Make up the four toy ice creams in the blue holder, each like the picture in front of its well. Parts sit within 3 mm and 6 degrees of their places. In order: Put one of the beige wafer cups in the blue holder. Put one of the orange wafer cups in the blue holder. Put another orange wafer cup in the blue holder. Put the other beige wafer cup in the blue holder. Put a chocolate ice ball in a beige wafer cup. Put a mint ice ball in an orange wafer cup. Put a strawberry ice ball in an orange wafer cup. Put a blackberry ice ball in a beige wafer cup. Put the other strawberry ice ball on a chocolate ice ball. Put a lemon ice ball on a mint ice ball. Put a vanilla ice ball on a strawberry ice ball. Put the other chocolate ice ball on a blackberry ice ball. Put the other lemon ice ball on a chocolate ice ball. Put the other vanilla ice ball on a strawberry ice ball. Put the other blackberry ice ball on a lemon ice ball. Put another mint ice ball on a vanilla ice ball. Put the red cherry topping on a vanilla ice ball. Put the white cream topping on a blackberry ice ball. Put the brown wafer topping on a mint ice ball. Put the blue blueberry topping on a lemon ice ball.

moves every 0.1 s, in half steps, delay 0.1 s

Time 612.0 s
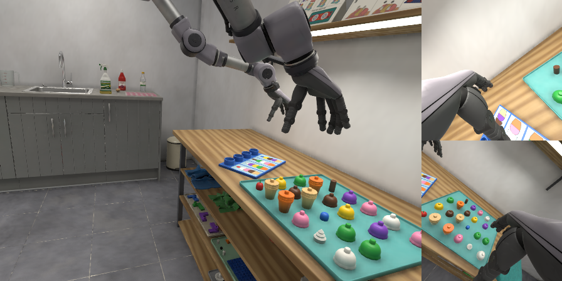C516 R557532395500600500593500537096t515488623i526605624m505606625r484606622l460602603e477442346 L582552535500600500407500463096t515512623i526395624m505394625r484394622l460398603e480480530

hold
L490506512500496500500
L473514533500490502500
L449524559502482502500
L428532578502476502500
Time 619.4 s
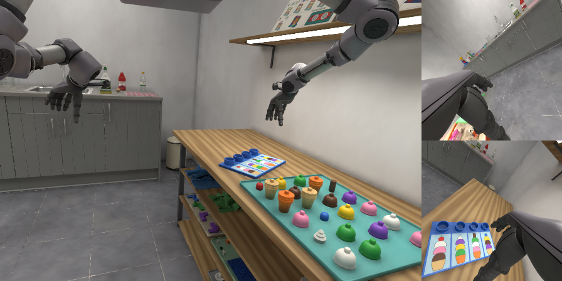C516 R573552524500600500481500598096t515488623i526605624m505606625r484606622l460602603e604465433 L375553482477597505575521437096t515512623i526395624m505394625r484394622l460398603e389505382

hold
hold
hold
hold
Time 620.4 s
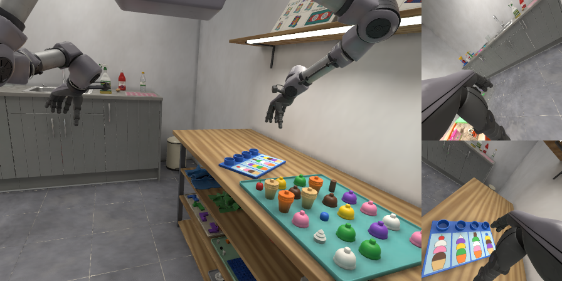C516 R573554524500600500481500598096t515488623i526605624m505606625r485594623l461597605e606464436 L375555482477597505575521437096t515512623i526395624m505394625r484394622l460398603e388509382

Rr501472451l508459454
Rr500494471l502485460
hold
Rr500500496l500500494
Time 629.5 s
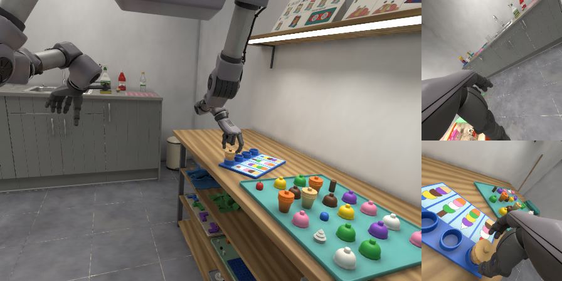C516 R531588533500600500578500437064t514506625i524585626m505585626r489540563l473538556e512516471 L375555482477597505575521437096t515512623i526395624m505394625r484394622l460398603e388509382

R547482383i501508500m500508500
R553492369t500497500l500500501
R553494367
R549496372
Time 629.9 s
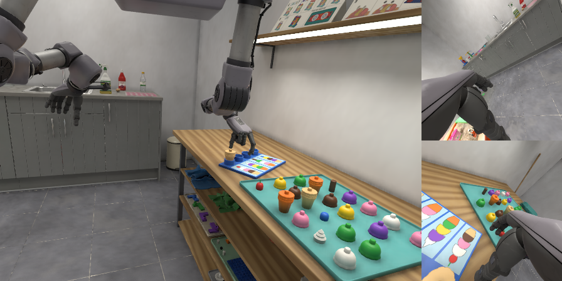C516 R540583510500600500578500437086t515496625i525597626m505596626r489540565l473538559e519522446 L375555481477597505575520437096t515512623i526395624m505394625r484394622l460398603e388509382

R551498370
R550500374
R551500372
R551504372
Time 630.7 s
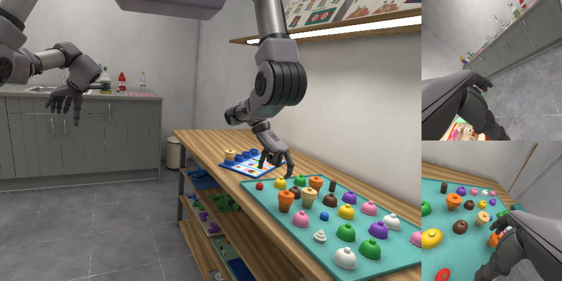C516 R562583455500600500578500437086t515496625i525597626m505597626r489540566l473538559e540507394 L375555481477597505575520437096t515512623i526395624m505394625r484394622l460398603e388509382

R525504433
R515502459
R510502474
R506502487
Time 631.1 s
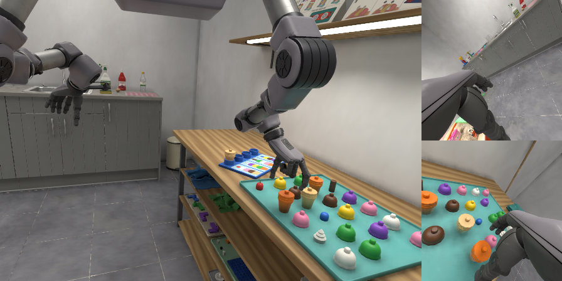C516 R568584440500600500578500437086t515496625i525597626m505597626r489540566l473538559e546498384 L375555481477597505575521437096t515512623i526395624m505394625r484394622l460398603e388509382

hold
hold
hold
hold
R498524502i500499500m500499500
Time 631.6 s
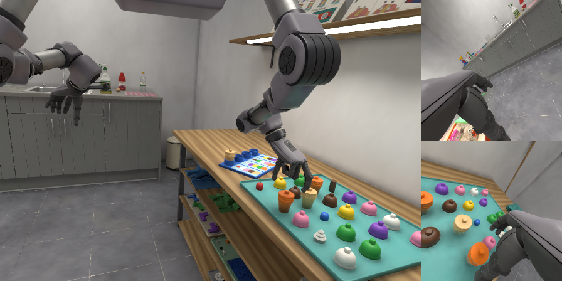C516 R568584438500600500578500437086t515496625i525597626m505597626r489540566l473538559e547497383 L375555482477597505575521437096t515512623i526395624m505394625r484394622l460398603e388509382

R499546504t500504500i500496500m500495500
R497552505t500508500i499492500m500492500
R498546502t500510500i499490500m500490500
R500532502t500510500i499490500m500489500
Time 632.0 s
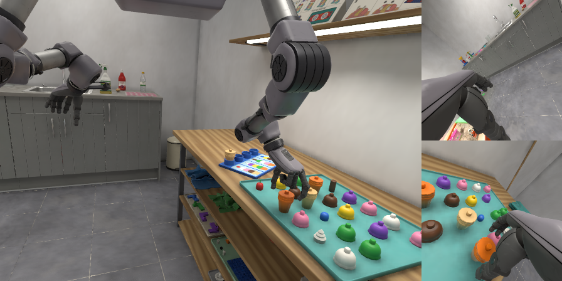C516 R568593439500600500578500437074t515502625i524591626m505591626r489540566l473538559e545500386 L375555482477597505575521437096t515512623i526395624m505394625r484394622l460398603e388509382

R500518500t500510500i499490500m500489500
R500508500t500509500i499490500m500489500
Rt500509500i499489500m500495500
R500502500t500509500i500495500m500495500
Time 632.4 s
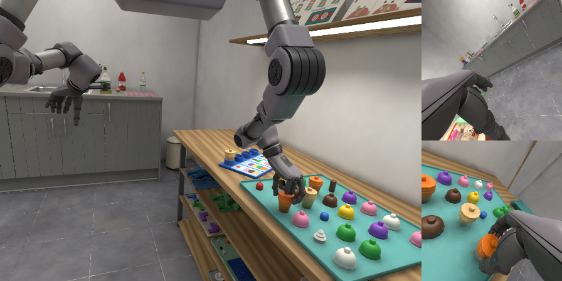C516 R568597439500600500578500437051t515513625i523579626m505578626r489540566l473538559e543502388 L375555482477597505575521437096t515512623i526395624m505394625r484394622l460398603e388509382

Rt500499500i500499500m500499500
R500500500t500502499i500497499m500497499r500500499l500500499
Ri500496499r500500497l500500497
Rt500506499i500496499m500497499
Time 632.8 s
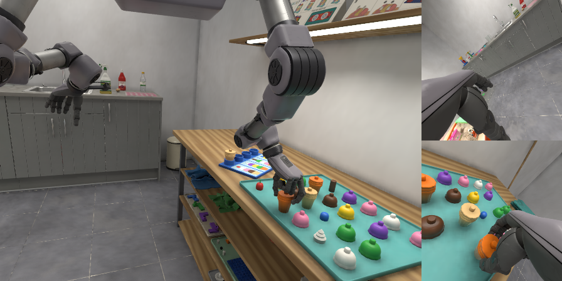C516 R568597439500600500578500437046t515514625i523575625m505575625r489540565l473538559e543502389 L375555482477597505575521437096t515512623i526395624m505394625r484394622l460398603e388509382

Rr500500497l500500497
R500496500r500501497l500501498
R500478500t501505500
R500456502
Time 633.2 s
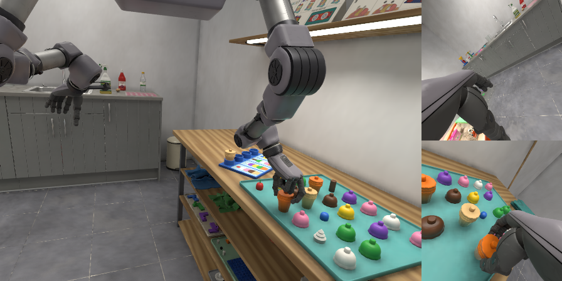C516 R568596439500600500578500437045t515515624i523575625m505574625r489541561l473538555e543502388 L375555482477597505575521437096t515512623i526395624m505394625r484394622l460398603e388509382

R500432510
R494420527500496502500
R485434567500490502500
R475460606500486500500
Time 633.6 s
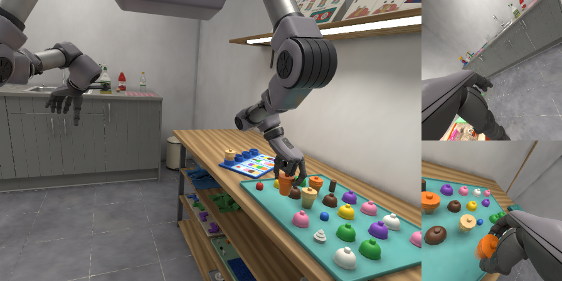C516 R567581443500600500579500439045t515515625i523575625m505574625r488541560l473538555e546498385 L376555481477597505575521437096t515512623i526395624m505394625r484394622l460398603e388509382

R469476627500484500500
R470480625500484500500
R472480624500484500500
R471482627500482500500
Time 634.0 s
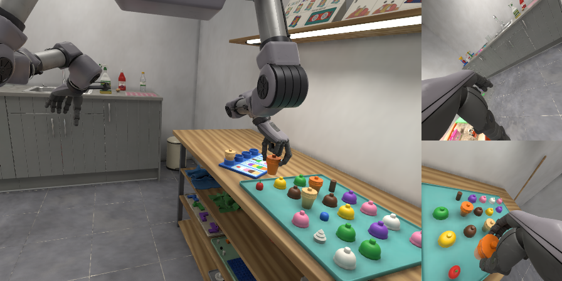C516 R561576469499600500586500448045t515515625i523575625m505574625r488541560l473538555e541511400 L375555481477597505575521437096t515512623i526395624m505394625r484394622l460398603e388509382

R470484625500482500500
R472486622502484500500
R472486622502484500500
R471488627500482500500
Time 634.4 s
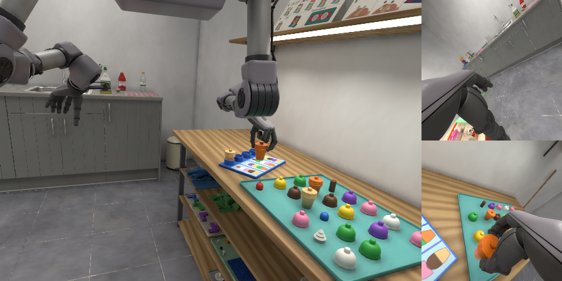C516 R555573496499600500591501460045t515515625i523575625m505574625r488541560l473538555e532520422 L375555482477597505575521437096t515512623i526395624m505394625r484394622l460398603e388509382

R471490627500482500500
R471492627502484500500
R472498622502484500500
R470502625502482500500
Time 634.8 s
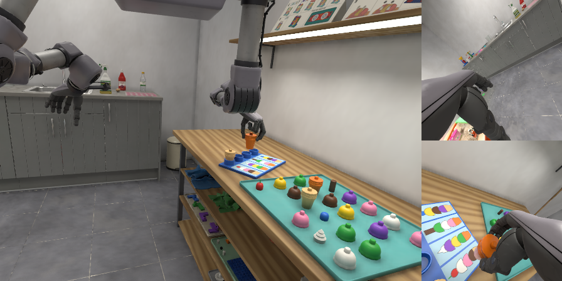C516 R549571524500600500596500472045t515515625i523575625m505574625r488541560l473538555e525522446 L375555482477597505575521437096t515512623i526395624m505394625r484394622l460398603e388509382

R473510618502484500500
R476518599502486500500
R484534563
R491546530502496500500
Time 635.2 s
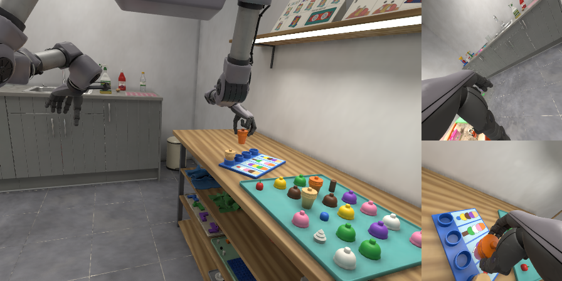C516 R543573547500600500598500483045t515515625i523575625m505574625r488541560l473538555e519518469 L375555482477597505575521437096t515512623i526395624m505394625r484394622l460398603e388509382

R497542507
R500528500
R502514500
R502506500
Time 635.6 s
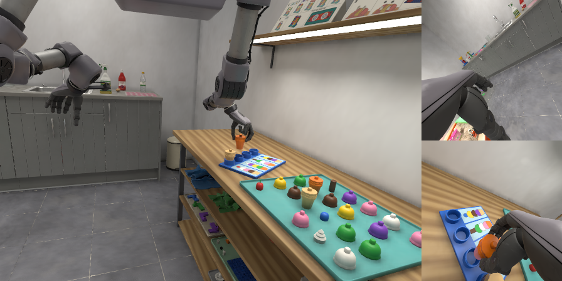C516 R542581550500600500599500484045t515515625i523575625m505574625r488541560l473538555e518516474 L375555482477597505575521437096t515512623i526395624m505394625r484394622l460398603e388509382

hold
hold
hold
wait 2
R498522500
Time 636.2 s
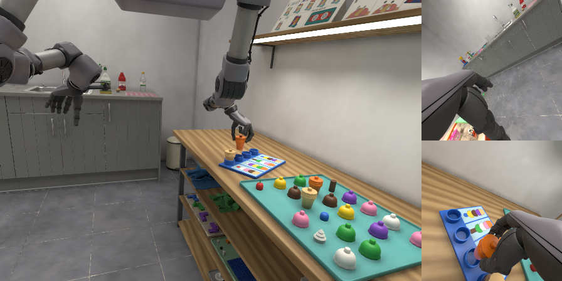C516 R543582550500600500599500484045t515515625i523575625m505574625r488541560l473538555e518516474 L375555482477597505575521437096t515512623i526395624m505394625r484394622l460398603e388509382

R498544500
R498548500
R500538500
R500528500
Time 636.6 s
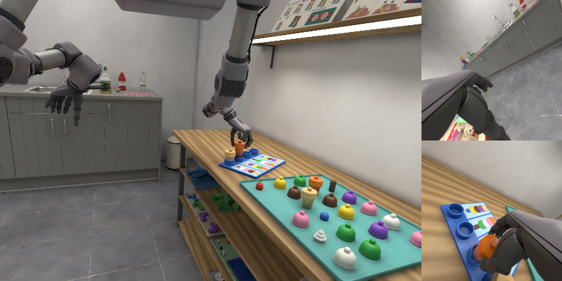C516 R542590550500600500599500483045t515515625i523575625m505574625r488541560l473538555e517515476 L375555482477597505575521437096t515512623i526395624m505394625r484394622l460398603e388509382

R500522498
R500516500
R500512502
R500510502
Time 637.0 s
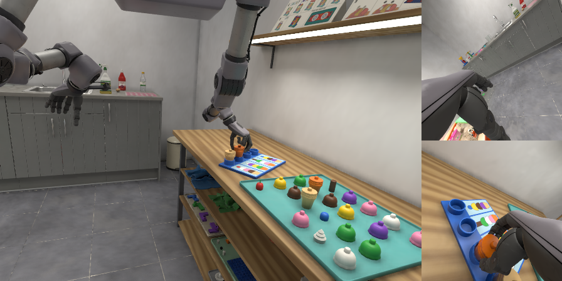C516 R542594550500600500599500484045t515515625i523575625m505574625r488541560l473538555e517513479 L375555482477597505575521437096t515512623i526395624m505394625r484394622l460398603e388509382

R500508500
hold
hold
Rt500504499i500498500m500499500l500500499
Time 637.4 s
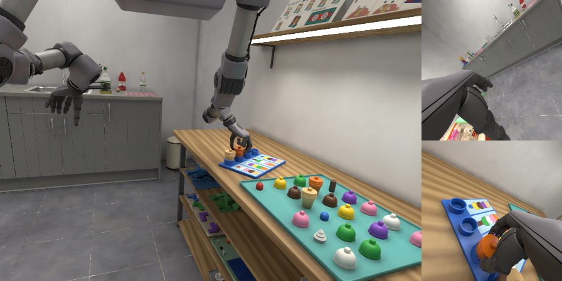C516 R542596550500600500599500483045t515515625i523575625m505574625r488541560l473538555e517513480 L375555482477597505575521437096t515512623i526395624m505394625r484394622l460398603e388509382

R500502500t500501500i500499500l500500499
R500504500t500499500i500501500m500501500l500500501
Rl500500501
R498498498t500499500i500501500m500501500
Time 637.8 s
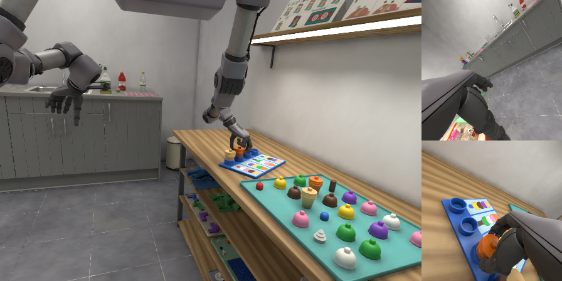C516 R542596550500600500599500484046t515514624i523575625m505575625r488541560l473538554e517513480 L375555482477597505575521437096t515512623i526395624m505394625r484394622l460398603e388509382

R500488498t500499500i500501500m500501500
R500474500t500497500i500503500m500503500
R504460497t500494500i501507500m500508500r500500502l500500501
R512446488t500491500i501510500m500511500r500499504l500499503
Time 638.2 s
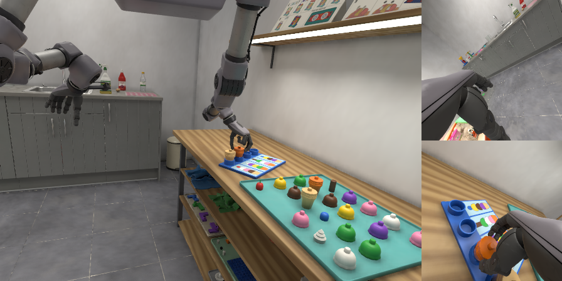C516 R542592550500600501599500484051t515512625i523578625m505577625r488541560l473538555e517514478 L375555482477597505575521437096t515512623i526395624m505394625r484394622l460398603e388509382

R527438469t500490500i501512500m500512500r500499504l500499503
R554454436498500500500t500490500i501511500m500512500r500499503l500499503
R576478410t500491500i501510500m500510500r500500502
R588492396t500495500l500500501
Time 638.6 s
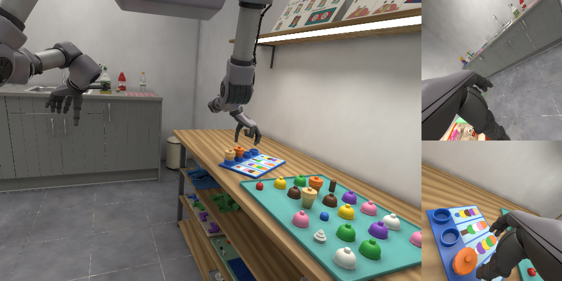C516 R550582540500600500599500484078t515499625i525593625m505593625r489540565l473537559e522519466 L375555482477597505575521437096t515512623i526395624m505394625r484394622l460398603e388509382

R588496396m500503500r500500501
R588498396
R588500398
R588502398
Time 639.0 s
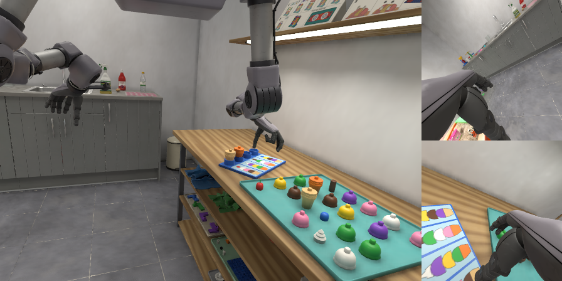C516 R569581517500600500599500484086t515496625i525597625m505597625r489540566l473537559e540521443 L375555482477597505575520437096t515512623i526395624m505394625r484394622l460398603e388509382

R587504400
R588506398
R588508398
R583510403
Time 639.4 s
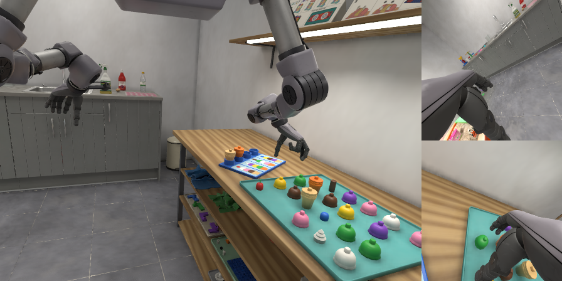C516 R588582495500600500599500484086t515496625i525597625m505597625r489540566l473537559e562512423 L375555482477597505575520437096t515512623i526395624m505394625r484394622l460398603e388509382

R574510412
R559508429
R544506446
R529504467
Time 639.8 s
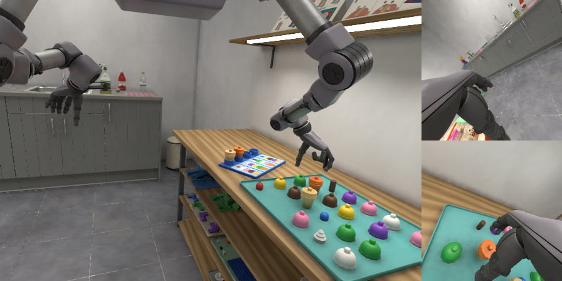C516 R603584478500600500599500484086t515496625i525597625m505597625r489540566l473537559e579497411 L376555481477597505575520437096t515512623i526395624m505394625r484394622l460398603e388509382

R517502481
R509500490
R505502493
hold
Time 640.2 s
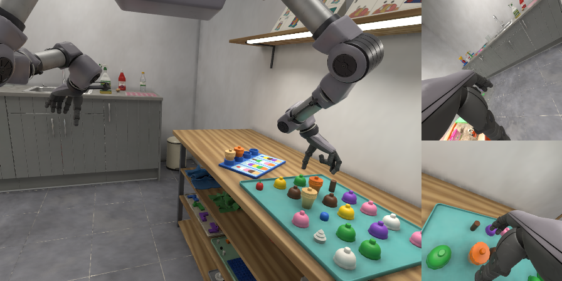C516 R606584474500600500599500484086t515496625i525597625m505597625r489540566l473537559e583492409 L375555482477597505575521437096t515512623i526395624m505394625r484394622l460398603e388509382

R500500500
hold
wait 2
R500524502t500503500i500496500m500497500
R498546502t500506500i499493500m500493500
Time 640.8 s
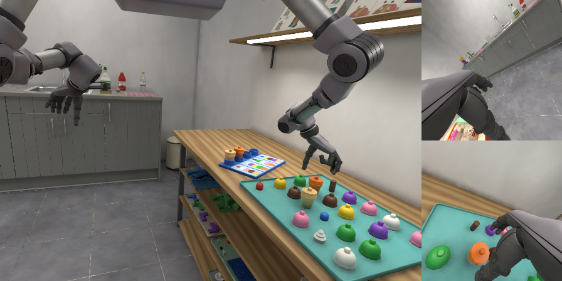C516 R607585474500600500599500484086t515496625i525597625m505597625r489540566l473537559e583492409 L376555482477597505575521437096t515512623i526395624m505394625r484394622l460398603e388509382

R494552501t500509500i499491500m500490500
R496544499t500510500i499490500m500489500
R500532500t500510500i499490500m500489500
R500518500t500510500i499489500m500489500
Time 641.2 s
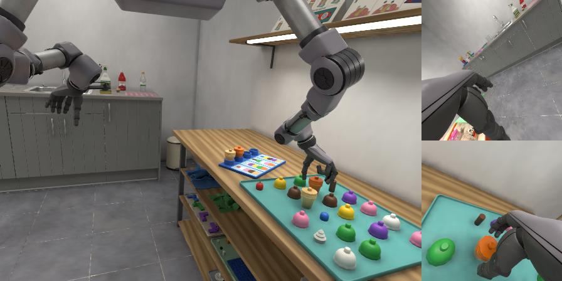C516 R606594474500600500599500484067t515505625i524587625m505587625r489540566l473537559e575500411 L375555482477597505575521437096t515512623i526395624m505394625r484394622l460398603e388509382

R502508500t500510500i499489500m500489500
Rt500510500i500495500m500495500
R500502500t500503500i500495500
Rt500501499i500498499m500498499
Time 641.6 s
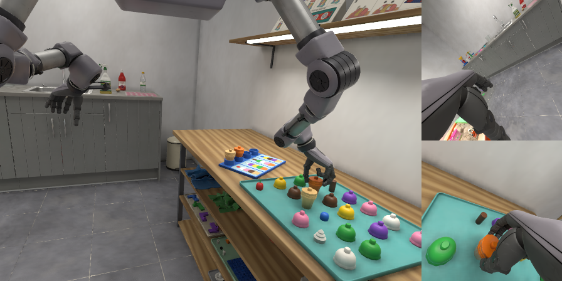C516 R606597474500600500599500484045t515515625i523575626m505575626r489540566l473537559e573502411 L375555482477597505575521437096t515512623i526395624m505394625r484394622l460398603e388509382

Rt500502499i500497499m500497499r500500497l500500498
Rt501505499i500496499m500495499
Rt501506500i500497500m500496500r500500497l500500497
Rm500497500r500500497
